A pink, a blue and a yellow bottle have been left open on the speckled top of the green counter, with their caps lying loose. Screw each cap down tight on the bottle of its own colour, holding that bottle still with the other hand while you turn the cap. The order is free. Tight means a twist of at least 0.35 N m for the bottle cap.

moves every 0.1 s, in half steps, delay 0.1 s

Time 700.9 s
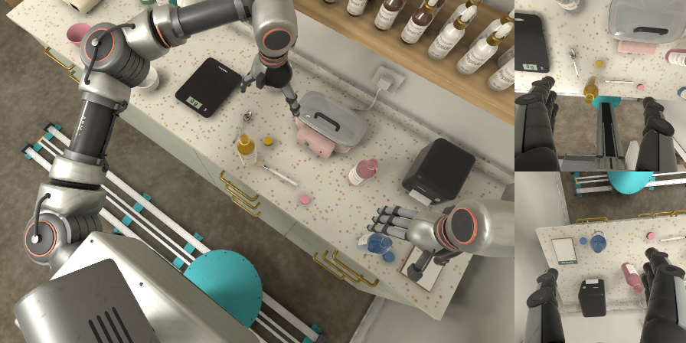C572 R578657264500600500419500559126t500425645i523574647m500574647r477574647e582585182 L506656353500600500581500442126t500576645i523426647m500426647r477426647e425618352

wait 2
R503498495
R505496487500498500500
R508492482502496501500e497500477
R513490475502494504500e495498469
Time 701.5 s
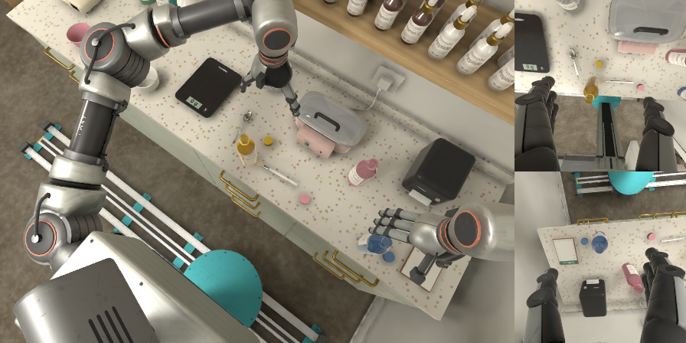C572 R580656262500600501418499557126t500425645i523574647m500574647r477574647e582585179 L506656353500600500581500442126t500576645i523426647m500426647r477426647e425618352

R513488466502494504500e495500462
R515488460502492504500e494504455
R515486455503490506500e494508448
R513486450505488508500e492514442
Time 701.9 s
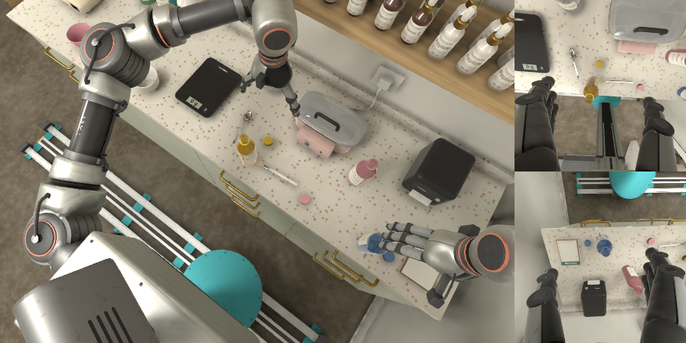C572 R583653253495600503415494552126t500425645i523574647m500574647r477574647e581586168 L506656353500600500581500442126t500576645i523426647m500426647r477426647e425618353

R511490446505484508500e493518438
R506492443507482511500e492524435
R501494443509478512500e493530433
R498500445511474513500e495538434
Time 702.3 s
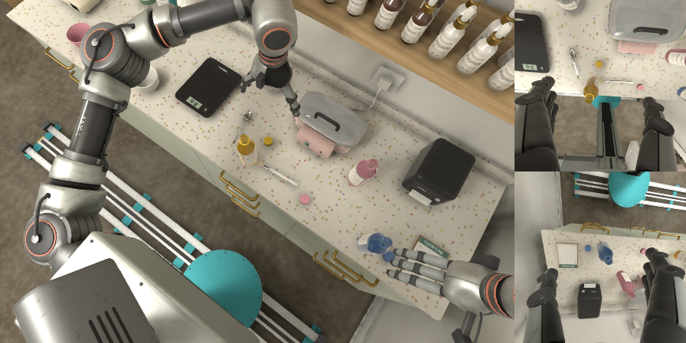C572 R584651241487599508409485538126t500425645i523574647m500574647r477574647e579592153 L506656353500600500581500441126t500576645i523426647m500426647r477426647e425618352

R501500498500500500500
R503502495 L505498496
hold
hold
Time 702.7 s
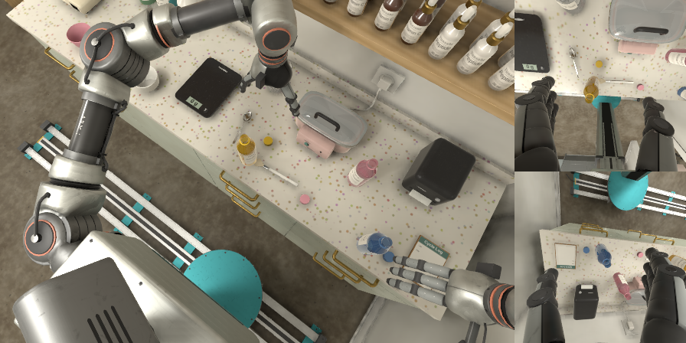C572 R583651241487599508409485538126t500425645i523574647m500574647r477574647e579592153 L506656353500600500581500442126t500576645i523426647m500426647r477426647e425618352

hold
hold
B500504505
B500514515
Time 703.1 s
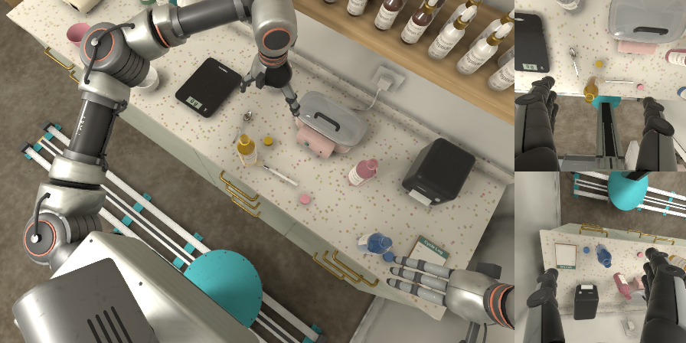C572 R583651242487599508408485537126t500425645i523574647m500574647r477574647e579592154 L504656353500600501582500442126t500576645i523426647m500426647r477426647e424618353

B500527529
B501540543
B502550554
B504556561
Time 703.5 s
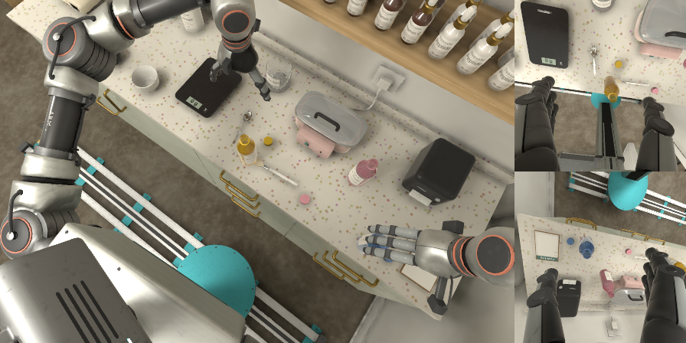C572 R562651273486599506404485524126t500425645i523574647m500574647r477574647e572592181 L467656372500600500589500455126t500576645i523426647m500426647r477426647e394618359

B508558564
B511558563
B512553559
B513546552
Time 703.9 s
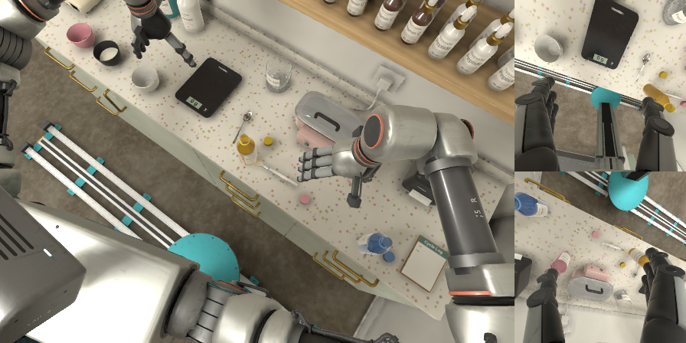C572 R529651313485599503401485505126t500425645i523574647m500574647r477574647e556592225 L417656392500600500596500472126t500576645i523426647m500426647r477426647e347618364

B512536542
B509524530
B505511515
hold
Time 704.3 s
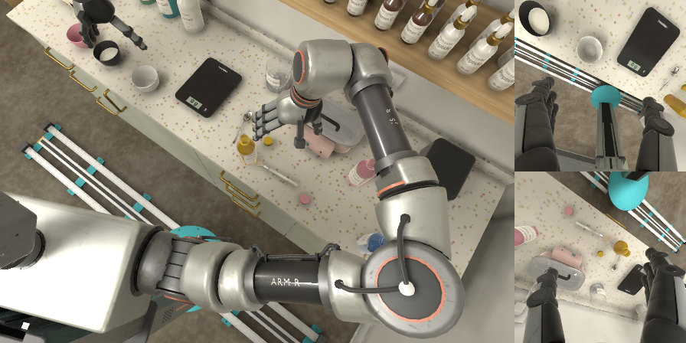C572 R514651329486599502401486498126t500425645i523574647m500574647r477574647e547592246 L397657399501600500598499480126t500576645i523426647m500426647r477426647e324618365

hold
hold
hold
hold
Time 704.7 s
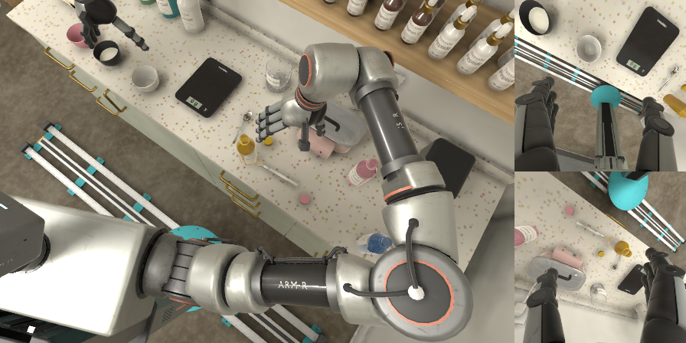C572 R516651327485599502401485498126t500425645i523574647m500574647r477574647e547592245 L399656398500600500598500480126t500576645i523426647m500426647r477426647e326618365

hold
hold
hold
hold
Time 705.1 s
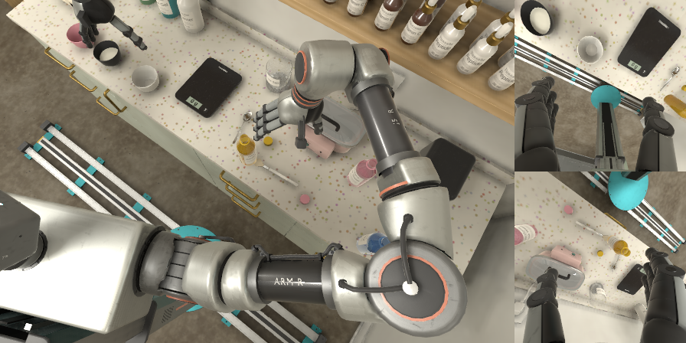C572 R516651327485599502401485498126t500425645i523574647m500574647r477574647e547592246 L399656398500600500598500480126t500576645i523426647m500426647r477426647e325618365

hold
hold
R503500499500498500500
R509500493502496501500
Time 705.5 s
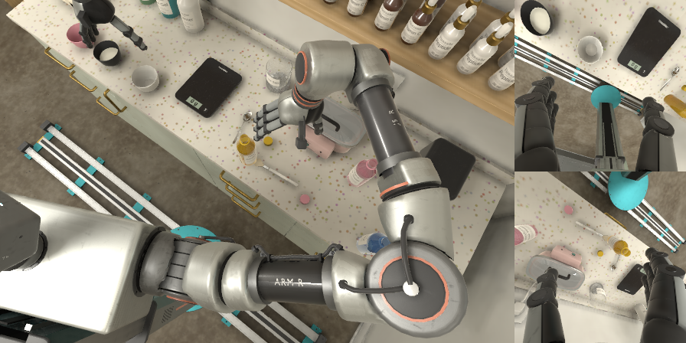C572 R516651327485599502401485497126t500425645i523574647m500574647r477574647e547592246 L398656398500600500598500480126t500576645i523426647m500426647r477426647e325618365

R516500489503496499500e503506483
R520500486504494500500e502506478
R522498483506490501500e505512473
R524500479506486501500e507518469
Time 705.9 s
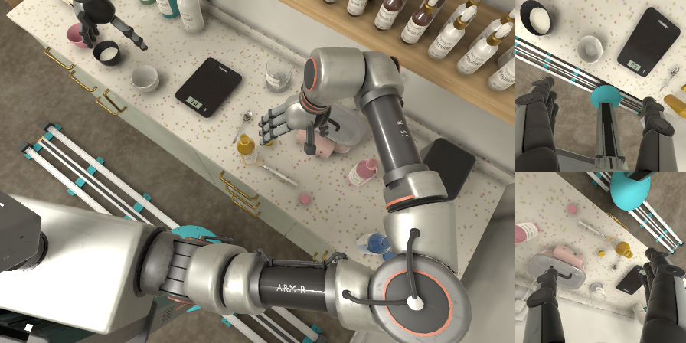C572 R520651324484599505402484492126t500425645i523574647m500574647r477574647e548595240 L399656398500600500598500480126t500576645i523426647m500426647r477426647e325618365

R527504479506484501500e508524467
R529508475506482501500e509528466
R529510475508480502500e510532464
R527512474510476503500e511540465
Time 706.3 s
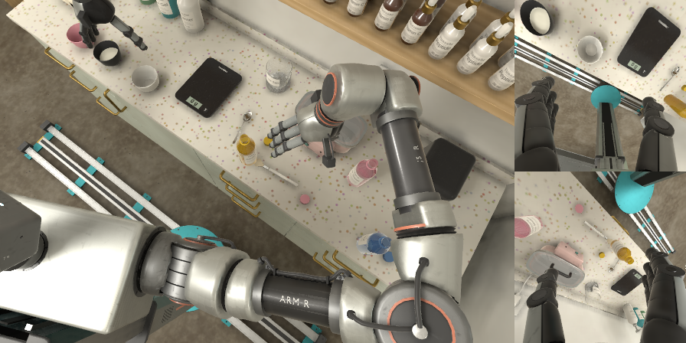C572 R526652319481598508404483477126t500425645i523574647m500574647r477574647e550602232 L399656398500600500598500480126t500576645i523426647m500426647r477426647e325618365

R522516474510472503500e512544468
R518520478510468503500e512546472
R513524482511466504500
R508528486511462504500
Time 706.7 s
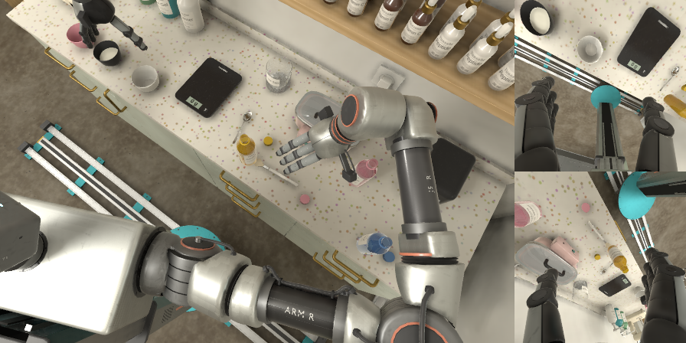C572 R530657314475596512413483453126t500425645i523574647m500574647r477574647e553613225 L399656398500600500598500480126t500576645i523426647m500426647r477426647e325618365

R503528490512458503500e513556494
R496528495514454504500e515564502
R489530503515450502500e514560511
R483528509516448500500e514558520
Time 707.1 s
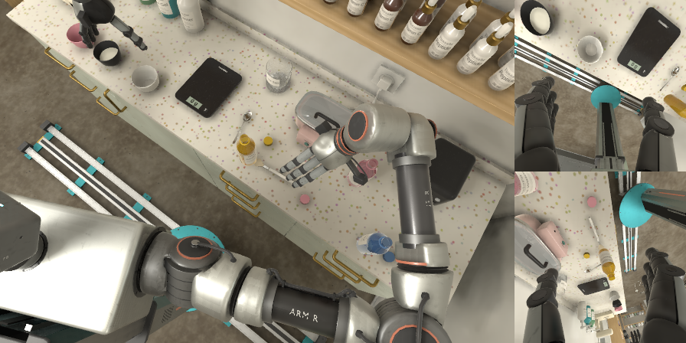C572 R529663313468594512436488424126t500425645i523574647m500574647r477574647e556626225 L399656398500600500598500480126t500576645i523426647m500426647r477426647e325618365

R477524515517444499500e514556531
R474520520515442498500e513546540
R471518522516442496500e512536547
R470514524516440493500e509532547
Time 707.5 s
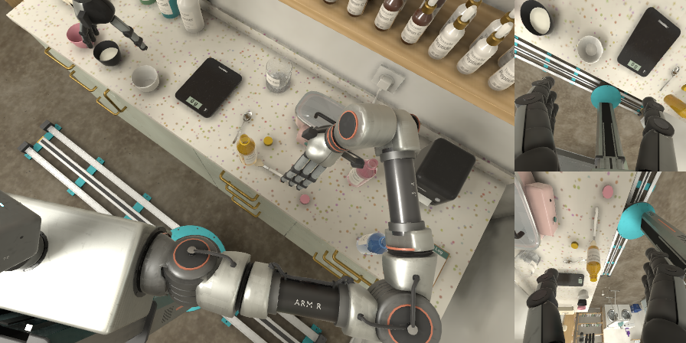C572 R523668317465593509476501403126t500425645i523574647m500574647r477574647e559636233 L399656398500600500598500480126t500576645i523426647m500426647r477426647e325618365

R469508526516440493500e508524553
R469504526515440490500e505512554 Le500496500
R470500524514442488500e503500553 Le501498498
R472494523513442487500e500494551
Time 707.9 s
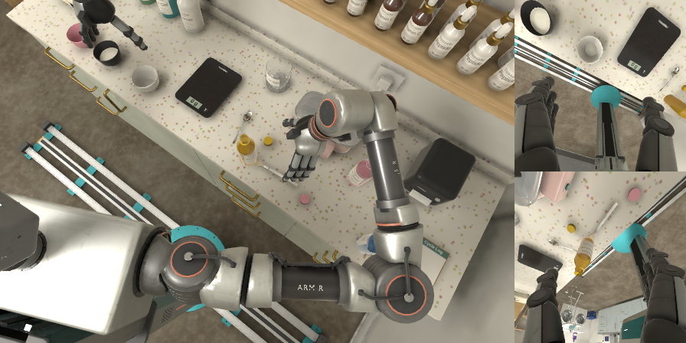C572 R517669322469595505522512403126t500425645i523574647m500574647r477574647e560639245 L399656398500600500598500480126t500576645i523426647m500426647r477426647e325618365

R475490522511444486500e499486553 Le500500500
R478490522509448485500e498480547
R483488518507452483500e496474542
R488488516507456483500e496472535
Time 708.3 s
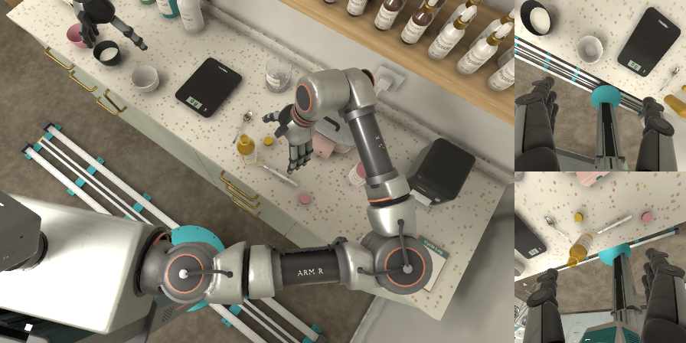C572 R512667327479598501561513422126t500425645i523574647m500574647r477574647e560635256 L399656398500600500598500480126t500576645i523426647m500426647r477426647e325618365

R490486513507460483500e495470527
R492486509505464484500e495470525
R496486507502470485500e494472522
R498486508501474487500e495478520
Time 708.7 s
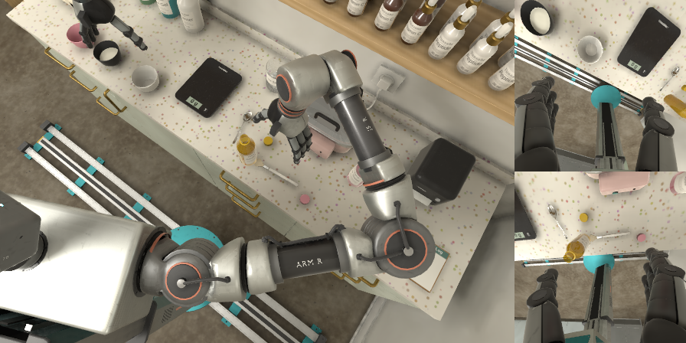C572 R511664329492600500582507443126t500425645i523574647m500574647r477574647e559629262 L399656398500600500598500480126t500576645i523426647m500426647r477426647e325618365

R499488506502478489500e494476515
R500492504501484491500e496478507
R501492503500488493500
R502494501500492496500
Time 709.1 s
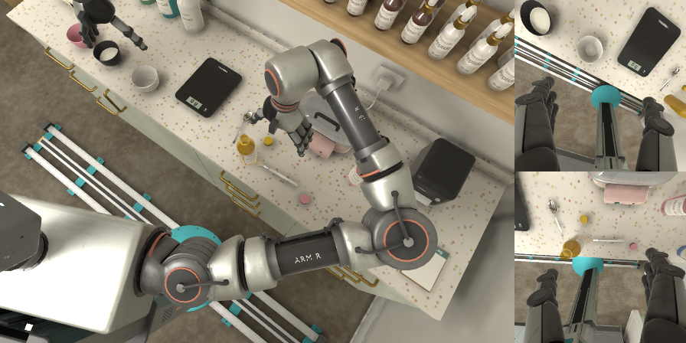C572 R511662330499600500589501455126t500425645i523574647m500574647r477574647e558624265 L399656398500600500598500480126t500576645i523426647m500426647r477426647e325618365

R502498501501496498500
R500500500
hold
hold
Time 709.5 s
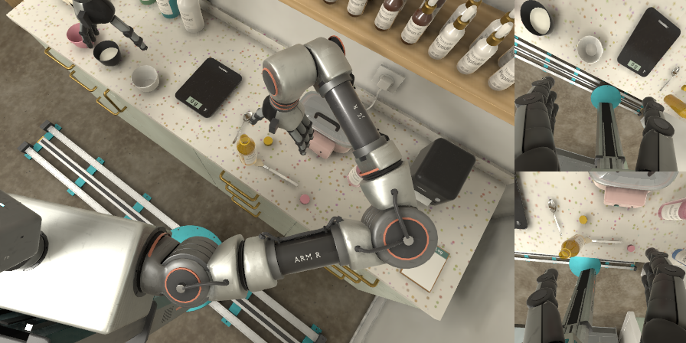C572 R511661330500600500590500456126t500425645i523574647m500574647r477574647e557624265 L399656398500600500598500480126t500576645i523426647m500426647r477426647e325618365

R499510506500486500500t500501500i500499500m500499500r500499500 L520506486493500491500t500498500i500502500m500502500r500502500
R497522512500474500500t500507500i500493500m500493500r500493500 L543514470488498481500t500493500i500507500m500507500r500507500
R498530515500466500500t500512500i500488500m500488500r500488500 L564518454480496472500t500488500i500512500m500512500r500512500
R497536517500460500500t500511500i500489500m500489500r500489500 L580518440470492464500t500489500i500511500m500511500r500511500
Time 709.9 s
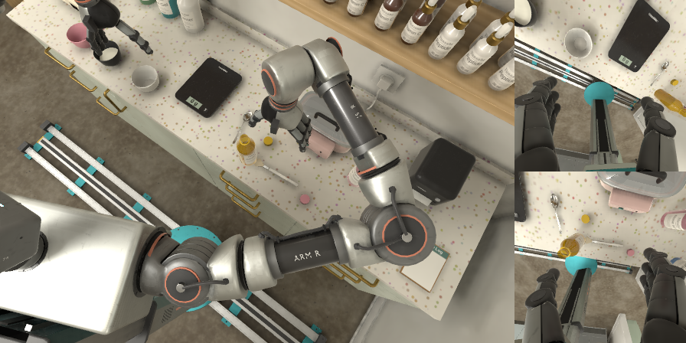C572 R511667333500600500597500476113t500433646i523564647m500564647r477564647e557625266 L410659390516598489597482483113t500567645i523436647m500436647r477436647e326623366

R495542520500452500500t500509499i500490499m500490499r500490499 L587510431462488461500t500491500i500511500m500511500r500511500
R496548523500444500500t500507499i500489499m500489499r500489499e497506517 L588500426459486459500t500493500i500511500m500511500r500511500
R495550525500442500500t500506500i500489500m500489500r500489500 L586486425452484460500t500494500i500511500m500511500r500511500
R495548525502442501500t500506500i500488500m500488500r500488500 L582474428446480461500t500494500i500509500m500509500r500509500
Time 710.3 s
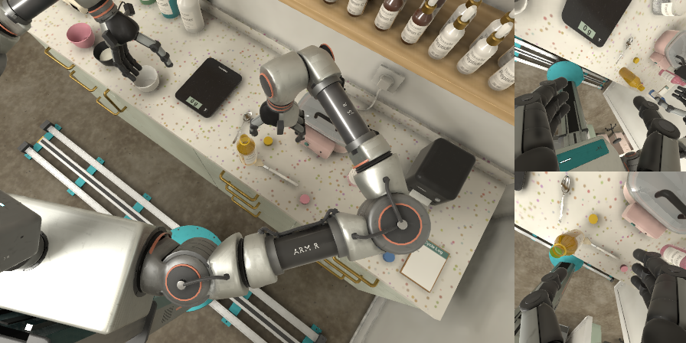C572 R509677338500600499598500519092t500441645i523551647m500551647r477551647e557627271 L430657373546580462588453505092t500559646i523449647m500449647r477449647e329637368

R495550525502442501500t500507500i500487500m500487500r500487500 L579462433439476462500t500493500i500504500m500504500r500504500
R496550523501442498500t500509500i500488500m500488500r500488500 L576450438431474464500t500492499i500503500m500503500r500503500
R495548525501442498500t500510500i500488500m500488500r500488500 L568440452423472469500t500500499
R495548525502442501500t500510499i500489500m500489500r500489500e496510519 L558434469419472473500t500491500i500508500m500508500r500508500
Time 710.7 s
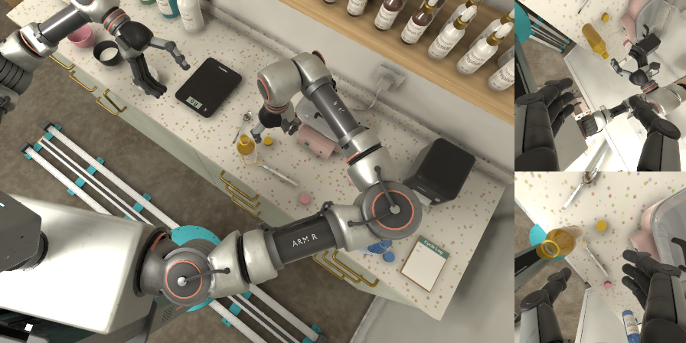C572 R508687343501600499583500556072t500449645i523538647m500538647r477538647e556631276 L445647361569546444572446544082t500553645i523452647m500452647r477452647e333654367

R496550523502444501500t500510500i500495500m500495500r500495500e493506519 L548436486415472478500t500498500i500501500m500501500r500501500
R494550522500446500500t500510500i500495500m500495500r500495500e494512522 L539440505412472483500t500493500i500502500m500502500r500502500
R496550523500450500500t500511500 L532448521411474489500t500499500i500497500m500497500r500497500
R496550523502456501500t500511500 L526460534411478494500
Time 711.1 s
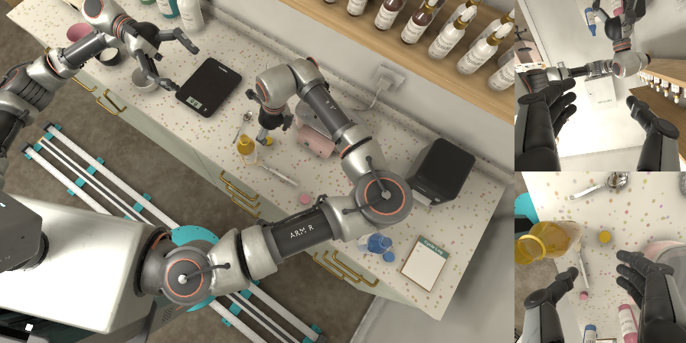C572 R507699349500600499553500585053t500460645i523531647m500531647r477531647e554633281 L454632361584499445554482582075t500548645i523455647m500455647r477455647e336669364

R496550519502476501500t500506499i500496499m500496499r500496499 L522478545409480497500
R497546517t500502500i500499500m500499500r500499500 L520492556408482502500
R497540512t500502500 L516510559409486504500
R497536510500500500500t500510498i500497499m500497499r500497499 L515524560410488507500
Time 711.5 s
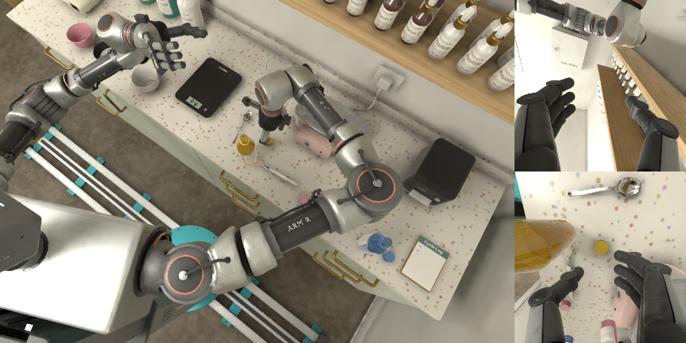C572 R506710353500600499543501590045t500466645i523529646m500529646r477529646e553637285 L459630375590468471541549577078t500549645i523453647m500453647r477453647e338682359

R499530506t500502500i500501500m500501500r500501500 L515542558411490510500
R500524504 L514560550411492512500
Rt500498501 L514576543410496514500
L515588534409500516500
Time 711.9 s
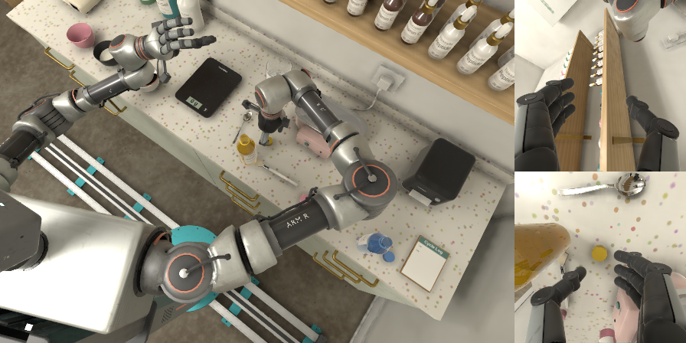C572 R506714353500600499543501590043t500469645i523530646m500530646r477530646e552639287 L463644386595468498532590528078t500549645i523453647m500453647r477453647e336690354

R500500500 L517600519410502519500
L517608503412504520500
L514612488413506521500
L514614473417510523500
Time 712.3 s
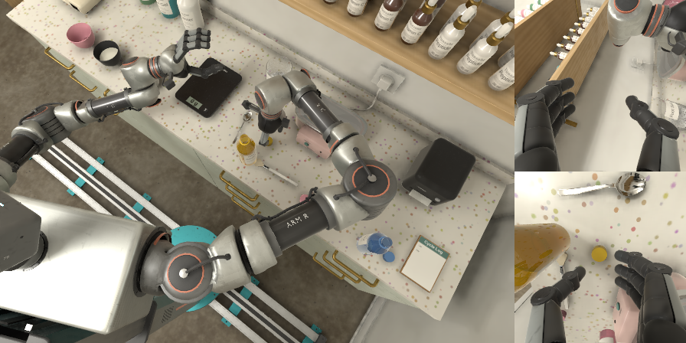C572 R506714353500600499543500590044t500469645i523530646m500530646r477530646e552639287 L466669386598485509517591462078t500549645i523453647m500453647r477453647e332694351

L511606458424512522500
L508598447429512521500
L505592433429516521500
L504588423431518522500
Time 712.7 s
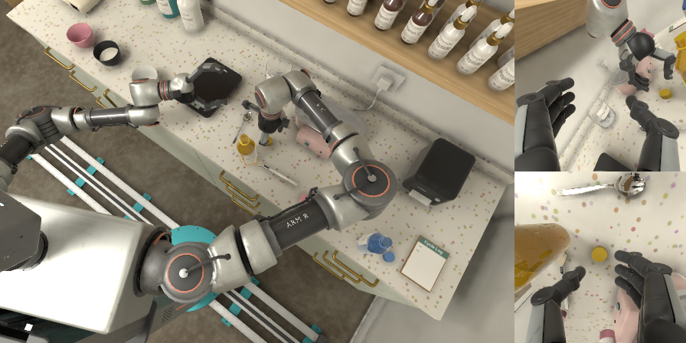C572 R506714353500600499543500590044t500469645i523530646m500530646r477530646e552639287 L468691373600505501498558418078t500549645i523453647m500453647r477453647e327692352

L500578414436520522500
L496566409439520520500
L493552414447520520500
L494540424458518517500
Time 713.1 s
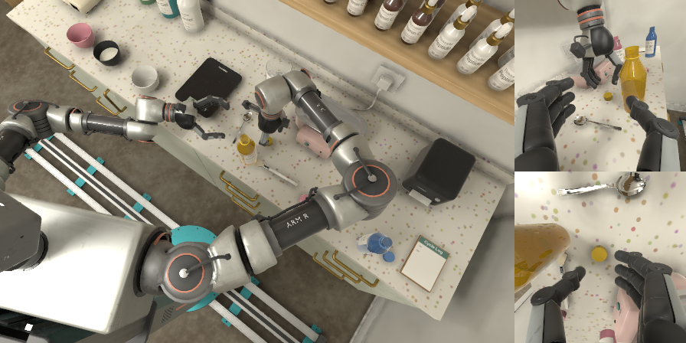C572 R506714353500600499543500590044t500469645i523530646m500530646r477530646e552639287 L467705353597515482480515403078t500549645i523453647m500453647r477453647e326686356

L493528440467514513500
L494516455477512507500
L497508477490508506500
L501500494
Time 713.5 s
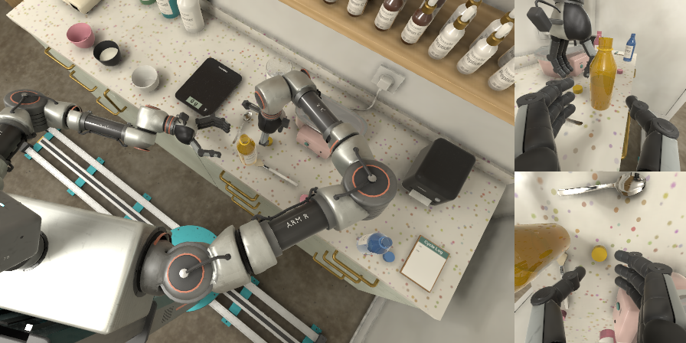C572 R506714353500600499543500590044t500469645i523530646m500530646r477530646e552639287 L466709345595517473473500404078t500549645i523453647m500453647r477453647e327681359

hold
L500500500
hold
hold
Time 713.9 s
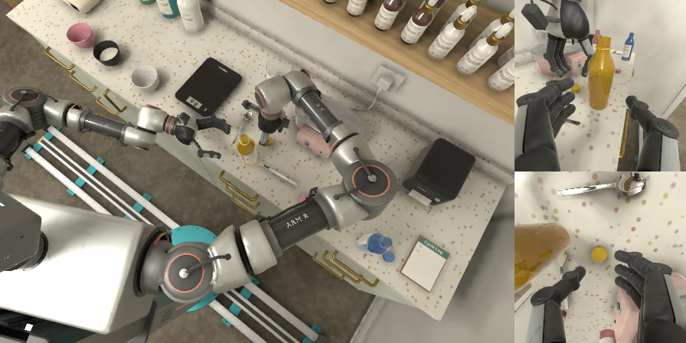C572 R506714353500600499543500590044t500469645i523530646m500530646r477530646e552639287 L466709345595518473473500404078t500549645i523453647m500453647r477453647e328680359

hold
R501518498
R500538496
R499548497
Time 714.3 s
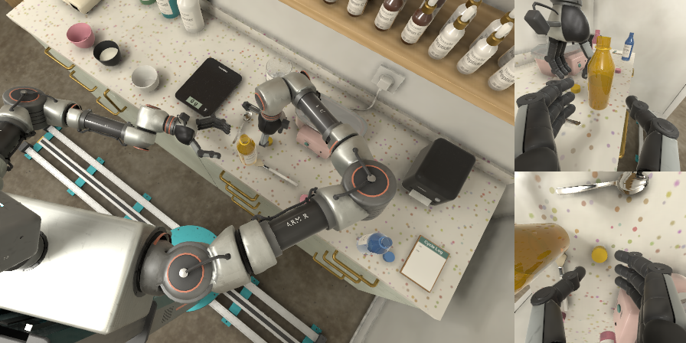C572 R506720353500600499543501590044t500469645i523530646m500530646r477530646e552641287 L466709345595518473473500404078t500549645i523453647m500453647r477453647e328680359

R501550498503500499500t500503500i500498500m500498500r500498500e496514507
R500542500t500509500i500492500m500492500r500492500e496510507
R500526500t500503500i500499500m500499500r500499500e498508503
R500512500t500508498i500496499m500496499r500496499
